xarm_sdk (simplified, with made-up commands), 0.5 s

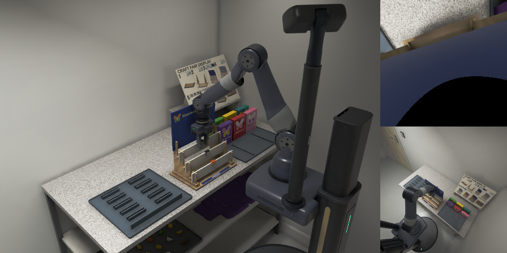R 474 97 949, -1 0 -100, -2 -100 0, 36. Base. Camera -543 1163 1821, 64 -62 -46, -70 -71 -2
arm.set_servo_cartesian([474.2, 97.0, 949.1, 179.9, 0.3, -1.0])
arm.set_gripper_position(276)
base.move(0.0, 0.0, 0.0)

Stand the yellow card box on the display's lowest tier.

arm.set_servo_cartesian([475.3, 95.5, 970.7, 180.0, 0.2, -1.1])
arm.set_gripper_position(275)
base.move(0.0, -0.1, 0.0)
